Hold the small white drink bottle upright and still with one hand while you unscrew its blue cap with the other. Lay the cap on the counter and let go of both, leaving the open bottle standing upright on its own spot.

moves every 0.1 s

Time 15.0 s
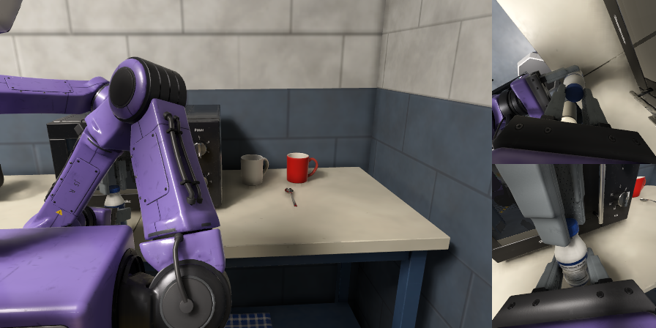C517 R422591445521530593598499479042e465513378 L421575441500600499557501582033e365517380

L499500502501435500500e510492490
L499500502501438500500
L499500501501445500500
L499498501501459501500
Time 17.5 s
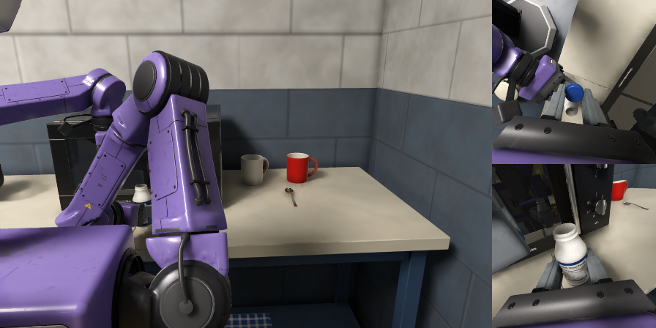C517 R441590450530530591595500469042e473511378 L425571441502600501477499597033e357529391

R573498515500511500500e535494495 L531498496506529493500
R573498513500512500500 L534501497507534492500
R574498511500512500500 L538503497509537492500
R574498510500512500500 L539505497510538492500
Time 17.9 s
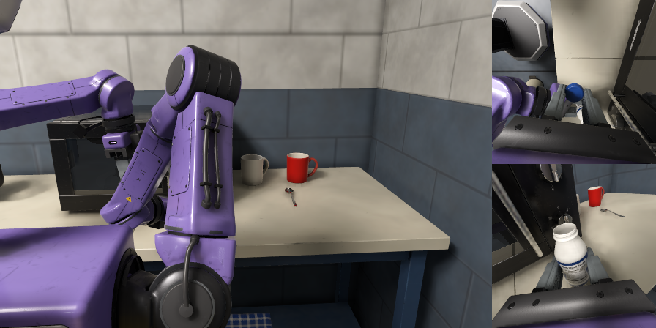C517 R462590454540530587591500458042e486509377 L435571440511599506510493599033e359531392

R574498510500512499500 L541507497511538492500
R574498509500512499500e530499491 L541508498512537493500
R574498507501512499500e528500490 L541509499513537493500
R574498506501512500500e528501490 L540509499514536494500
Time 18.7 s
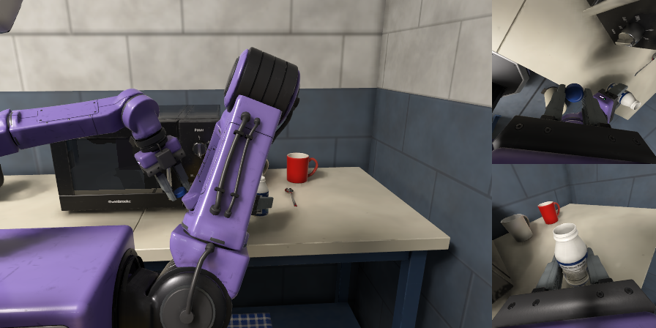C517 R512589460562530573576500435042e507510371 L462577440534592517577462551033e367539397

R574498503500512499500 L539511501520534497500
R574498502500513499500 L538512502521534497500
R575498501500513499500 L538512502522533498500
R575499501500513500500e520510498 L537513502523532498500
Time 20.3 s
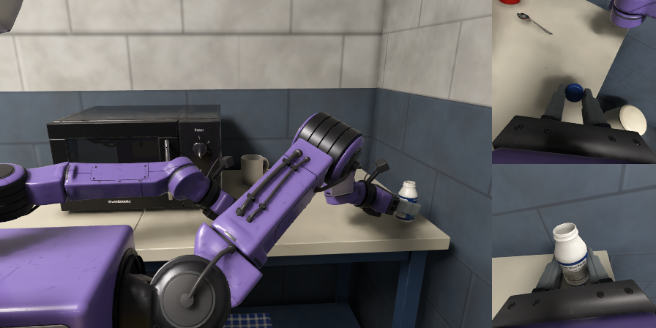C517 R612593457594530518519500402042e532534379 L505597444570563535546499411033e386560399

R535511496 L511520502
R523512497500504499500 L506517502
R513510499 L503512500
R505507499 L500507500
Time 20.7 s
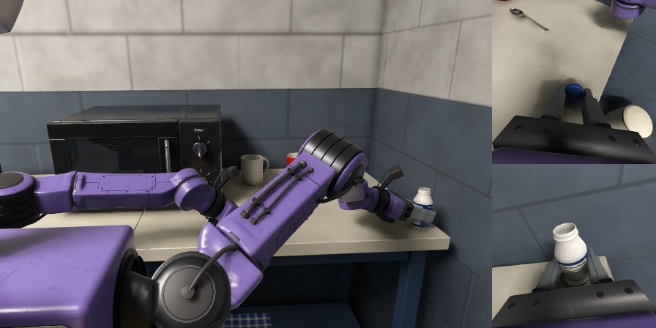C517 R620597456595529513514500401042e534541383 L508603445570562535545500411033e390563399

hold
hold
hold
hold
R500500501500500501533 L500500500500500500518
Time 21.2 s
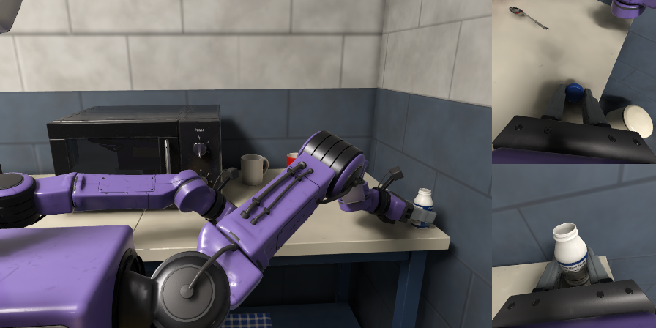C517 R620598456595529513514500401042e535542383 L508603445570562536545500411033e390564399

hold
hold
hold
R495498499500500500519 L497494499500500500508
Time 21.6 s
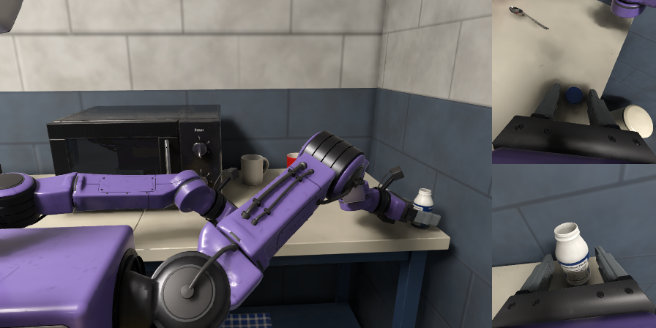C517 R620598456595530513514500401075e535542383 L508604445570562536545500411051e390564399

R486494498 L492484496
R474489497 L484472492
R463482495 L474462488
R458477493 L467459484500500500536
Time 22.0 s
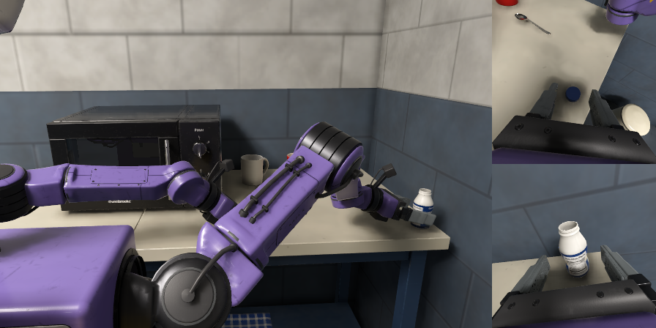C517 R615596456594530514514500401094e533537381 L505598443570562536545500411059e384559400

R457473493 L464463482
R460471493 L466469482
R465472494 L470476484
R471474495 L477483488
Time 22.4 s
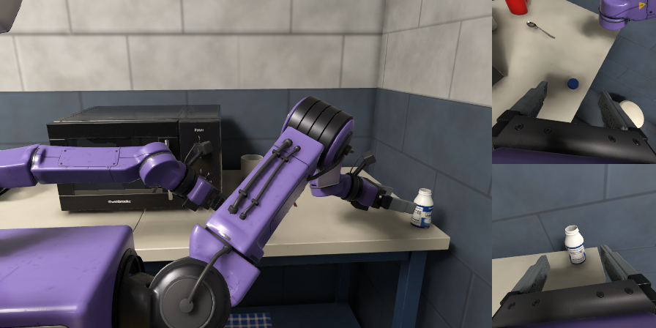C517 R600586453594530514515500401094e527527377 L492585437570562536546500411094e371550401

R477477496 L486490493
R483482498
hold
R496496500500500500500
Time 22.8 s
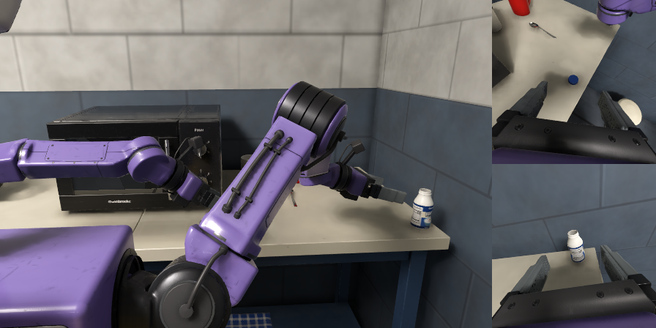C517 R593580452595530514514500401094e524522374 L489582435570562536545500411094e368548401

hold
hold
hold
hold
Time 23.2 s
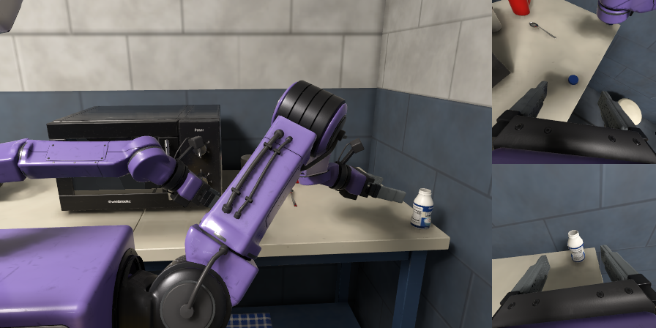C517 R593580452595530514514500401094e524521374 L489582435570562536545500411094e368548401

hold
hold
hold
hold
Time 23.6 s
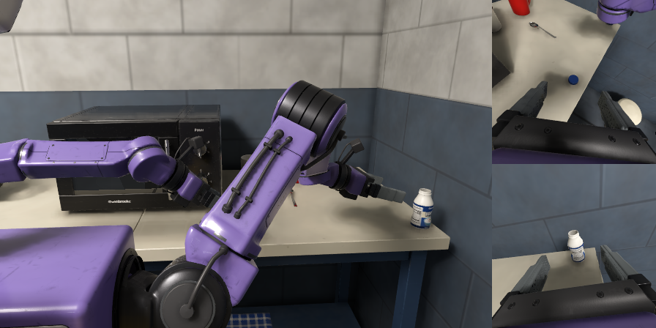C517 R593579452595530514514500401094e524521374 L489583435570562536545500411094e368548401

done
